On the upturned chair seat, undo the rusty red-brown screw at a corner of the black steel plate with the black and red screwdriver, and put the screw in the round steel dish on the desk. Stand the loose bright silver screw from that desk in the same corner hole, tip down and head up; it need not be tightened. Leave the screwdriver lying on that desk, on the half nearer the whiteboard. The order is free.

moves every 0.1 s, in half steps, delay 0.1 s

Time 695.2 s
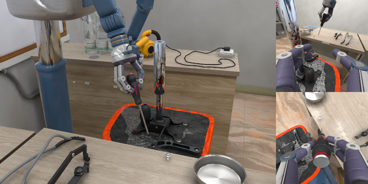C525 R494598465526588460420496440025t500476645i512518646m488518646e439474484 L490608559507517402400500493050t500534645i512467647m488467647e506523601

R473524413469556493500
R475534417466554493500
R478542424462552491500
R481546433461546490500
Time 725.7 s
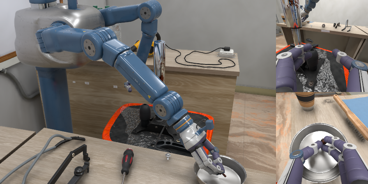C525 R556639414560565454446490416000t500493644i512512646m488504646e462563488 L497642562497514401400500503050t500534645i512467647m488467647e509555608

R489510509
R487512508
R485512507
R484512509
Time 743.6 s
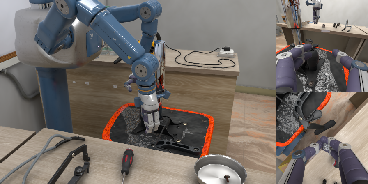C525 R509635461506600503551500414000t500495645i512504647m488506646e442528489 L497642562497514401400500503050t500534645i512467647m488467647e509555609

R504500442493426500500
R503504446493428500500
R502504445493428500500
R500504447494430501500
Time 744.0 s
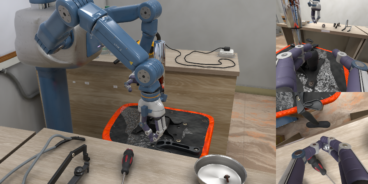C525 R510636450505600502584497446000t500495645i512504647m488506646e444532486 L497642562497514401400500503050t500534645i512467647m488467647e509555609

R500508451494436501500
R500514461496444499500
R499520470496454499500
R495524479497466501500
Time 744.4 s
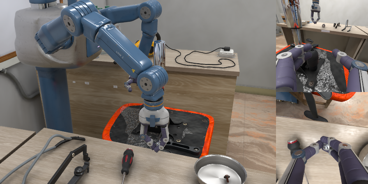C525 R512638441504600501599496487000t500495645i512504647m488506646e447540484 L497642562497514401400500503050t500534645i512467647m488467647e509555609

R494528488497476501500
R493528495497486501500
R494522498498494499500
R493514500498498499500
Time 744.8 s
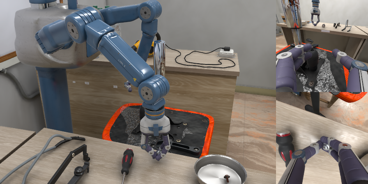C525 R512645438504600501600496503000t500495645i512504647m488506646e451546483 L497642562497514401400500503050t500534645i512467647m488467647e509555609

R492508502
R492502502
R492500502
hold
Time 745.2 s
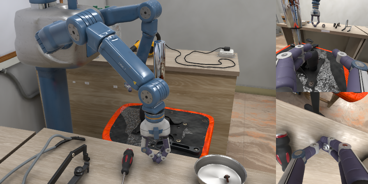C525 R512647438504600500600496503000t500495645i512504647m488506646e451547483 L497642562497514401400500503050t500534645i512467647m488467647e509555609

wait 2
Rt500500499i500499499m500500499
Rt500492500i500507500m500507500
Rt500484500i500514500m500515500
Rt500482500i500518500m500516500
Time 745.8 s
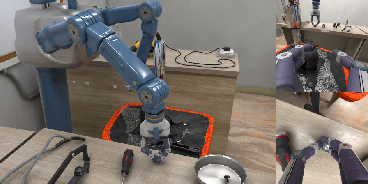C525 R512647438504600500600496503000t500491645i512507646m488509646e451547483 L497642562497514401400500503050t500534645i512467647m488467647e509555609

Rm500512500
Rt500494500
hold
R492496502
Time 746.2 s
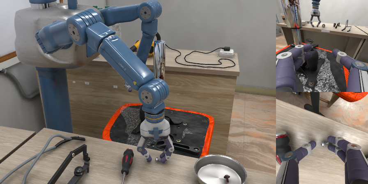C525 R512647438504600500600496503029t500476645i512522646m488523646e451547483 L497642562497514401400500503050t500534645i512467647m488467647e509555609

hold
hold
R492490502
R492482502
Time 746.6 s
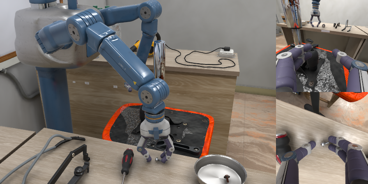C525 R512646438504600500600496503030t500476645i512523646m488523646e451547483 L497642562497514401400500503050t500534645i512467647m488467647e509555609

R492472502501502498500
R490464500502504497500t500504500i500496500m500496500
R490460500505512489500
R488464499511518481500t500501500i500499500m500499500
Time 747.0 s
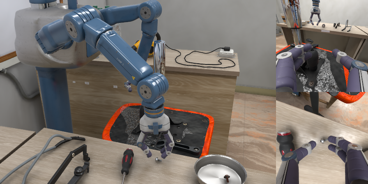C525 R512640438507600502600493500025t500479645i512521646m488521646e448543483 L497642562497514401400500503050t500534645i512467647m488467647e509555609

R487472498517528473500t500504499i500497500m500497500
R484480499521536466500t500501500i500499500m500499500
R484486499522540462500t500504499i500497499m500497499
R484490499523542460500t500499500i500500501m500500501
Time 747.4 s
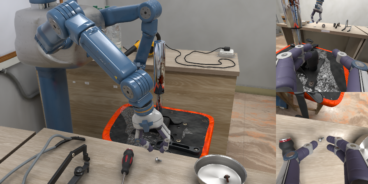C525 R512636438528595510594474480021t500481645i512519646m488519646e438540478 L497642562497514401400500503050t500534645i512467647m488467647e509555609

R484492499526544462500i500500501
R483494500527544465500t500498501m500500501
R483494503526544467500
R483496503527548468500i500500499
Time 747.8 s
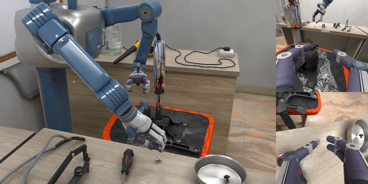C525 R512635438560579513570457443022t500480645i512519647m488519647e416543469 L497642562497514401400500503050t500534645i512467647m488467647e509555609

R481496504530546470500
R478498504531544473500
R481500504530542474500
R483504503525536481500
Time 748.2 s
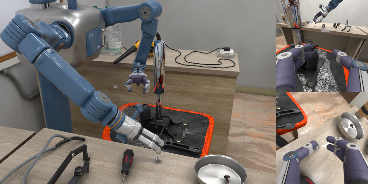C525 R511636438576565507542459419022t500480646i512519646m488519647e406549466 L497642562497514401400500503050t500534645i512467647m488467647e509555609

R485510504519528486500
R487512501512518494500
R490514498507510497500
R493514500
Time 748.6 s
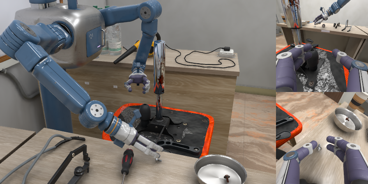C525 R512641438582557500523467408022t500480646i512519646m488519647e404553464 L497642562497514401400500503050t500534645i512467647m488467647e509555609

R493510500
R491504499
R490498498
hold
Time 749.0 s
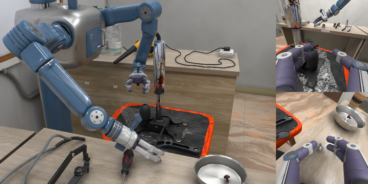C525 R512643438582557500523467408022t500480646i512519646m488519647e408553464 L497642562497514401400500503050t500534645i512467647m488467647e509555609

hold
R488496499
R488498499
R490500498
R490502498
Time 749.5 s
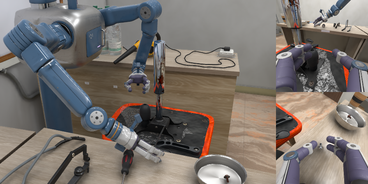C525 R512644438582557500523467408022t500480646i512519646m488519647e409553465 L497642562497514401400500503050t500534645i512467647m488467647e509555609

R488502499
R488502499
R490500498
R490500498
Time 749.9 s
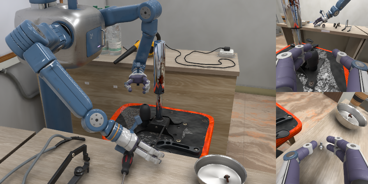C525 R512645438582557500523467408022t500480646i512519646m488519647e410553465 L497642562497514401400500503050t500534645i512467647m488467647e509555609

hold
R490498498
hold
R491494499 L497498501
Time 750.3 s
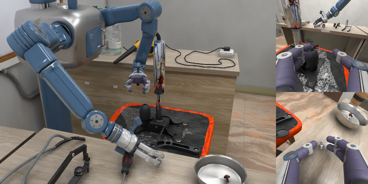C525 R512646438582557500523467408022t500480646i512519646m488519647e411554465 L497642562497514401400500503050t500534645i512467647m488467647e509555609

hold
R490494498
hold
hold
hold
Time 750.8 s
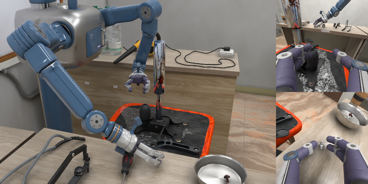C525 R512646438582557500523467408021t500480646i512519646m488518647e411554465 L497642562497514401400500503050t500534645i512467647m488467647e509555609

Rt500502500m500498500
Rt500503499i500499500m500497499
R490496500t500505499i500497500m500496499
Rt500501500i500498500m500499500
Rm500501500
R490496498t500500501m500500501
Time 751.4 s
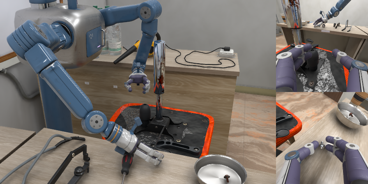C525 R512646438582557500523467408016t500483646i512517646m488516647e411554465 L497642562497514401400500503050t500534645i512467647m488467647e509555609

Rt500501500m500499500
Rt500504499i500497500m500496499
Rt500504498i500497499
Rt500503499
Ri500499500
Rt500501500
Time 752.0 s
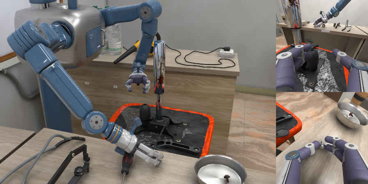C525 R512647438582557500523467408012t500486645i512514646m488515646e411554465 L497642562497514401400500503050t500534645i512467647m488467647e509555609

hold
hold
R491490499
R490486498
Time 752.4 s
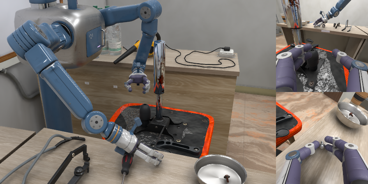C525 R512647438582557500523467408012t500485645i512514646m488515646e411554465 L497642562497514401400500503050t500534645i512467647m488467647e509555609

R488480499
R488476499
R488470499
R487466498
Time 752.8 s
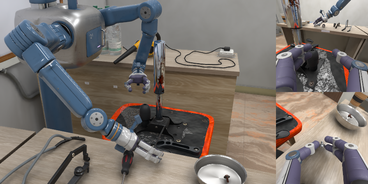C525 R512643438582557500523467408012t500485645i512514646m488515646e407553464 L497642562497514401400500503050t500534645i512467647m488467647e509555609

R487464498
R485466497
R484476499500500500500
Rt500502499m500497499
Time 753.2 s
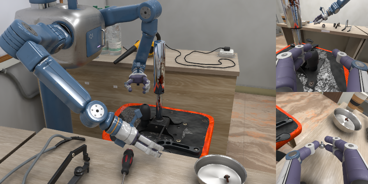C525 R513638438582557500523467408012t500485645i512514646m488515646e403553464 L497642562497514401400500503050t500534645i512467647m488467647e509555609

R486490500
hold
Ri500499500
hold
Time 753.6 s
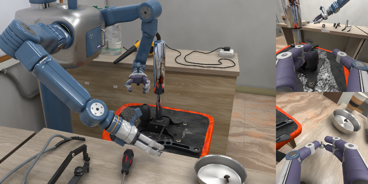C525 R513638438582557500523467408012t500486645i512514646m488515646e403553464 L497642562497514401400500503050t500534645i512467647m488467647e509555609

hold
R481490499
hold
Rm500496499
R483490500
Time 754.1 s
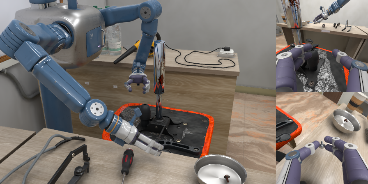C525 R512638438583556500523467408011t500486645i512513646m488515646e402553464 L497642562497514401400500503050t500534645i512467647m488467647e509555609

hold
Rt500502500m500497499
R482488502503500502500
R480486508508500503500
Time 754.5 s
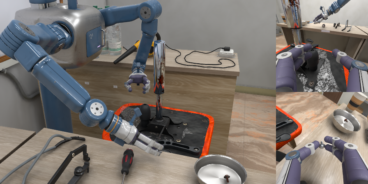C525 R512638438582557500523467408011t500485645i512513646m488514646e402553464 L497642562497514401400500503050t500534645i512467647m488467647e509555609

R477482518515500506500
R474478531526500508500
R470474540535502512500
R466474549542504517500
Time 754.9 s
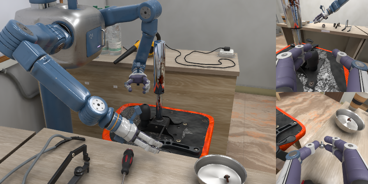C525 R511636442580559508523481405011t500485645i512513646m488514646e400553464 L497642562497514401400500503050t500534645i512467647m488467647e509555609

R464476555543504522500
R462478561543506525500
R464480565542508527500
R466484564538510529500
